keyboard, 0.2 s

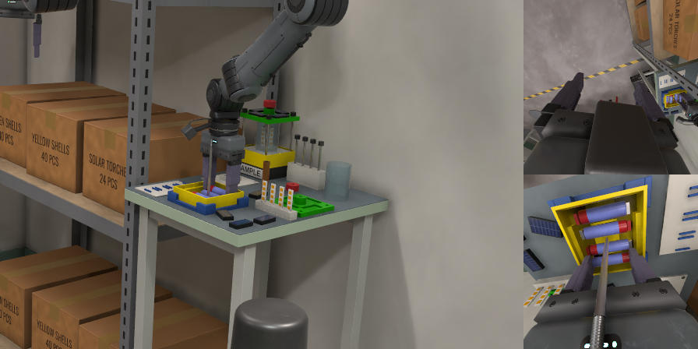R -52 526 1864, 1 100 1, -70 0 71, 64. L -532 267 1931, 0 100 0, 97 0 24, 94. Base. Camera 1339, 2 25 97, 100 -8 0

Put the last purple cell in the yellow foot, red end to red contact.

R> z10
